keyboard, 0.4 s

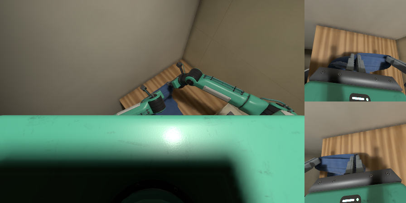R 118 672 434, -49 81 34, 71 14 69, 6. L -4 669 342, -12 78 62, 85 -24 47, 9. Base. Head 0 66. Camera 859, 0 91 40, 100 0 0

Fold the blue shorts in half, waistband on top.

R> d28 r20 s36 i4 j3 x6 L> d28 r21 s35 i4 j3 x4
